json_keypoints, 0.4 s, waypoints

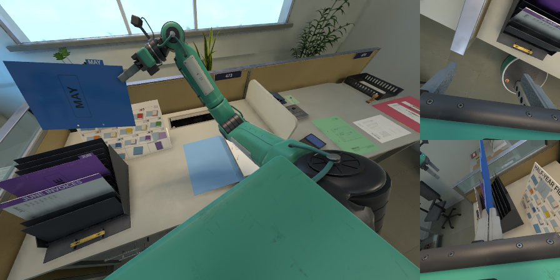R 660 -60 494, 16 89 -43, 88 -33 -34, 0. L 481 538 433, 0 0 -100, 0 -100 0, 110. Base. Head -34 50. Camera 119 -41 720, 53 -36 -77, -56 -83 0
{"right": {"points": [640.5, -166.1, 546.6, 650.8, -56.4, 497.9, 668.4, -62.9, 491.0]}, "left": {"points": [481.2, 537.8, 553.3, 481.1, 472.6, 433.4, 481.0, 602.6, 433.1]}, "base": [0.0, 0.0, 0.000], "head": [-0.593, 0.872]}

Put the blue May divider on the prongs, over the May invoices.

{"right": {"points": [531.8, -278.9, 464.8, 567.6, -166.7, 439.6, 581.8, -175.6, 428.2]}, "left": {"points": [481.1, 537.8, 553.2, 481.1, 472.8, 433.2, 480.9, 602.8, 433.1]}, "base": [0.0, -0.1, 0.000]}
